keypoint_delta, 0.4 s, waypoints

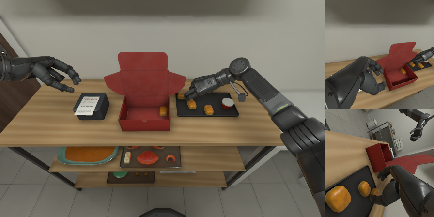R 149 475 512, -27 87 42, -92 -11 -38, 53, tips 15 12 124, 23 80 125, 6 81 125, -10 40 66, -21 39 60. L -275 282 358, 64 77 0, 0 0 -100, 26, tips 15 -26 124, 23 -67 125, 6 -67 125, -10 -40 66, -21 -39 59. Base. Head 0 46. Camera 555, 0 74 67, 100 0 0

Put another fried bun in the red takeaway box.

R502558505503497506495498501t500500500i500500500m500500500r500500500l500500500 L500500499500500497500500506t500500500i500500500m500500500r500500500l500500500 B500500500 E499500
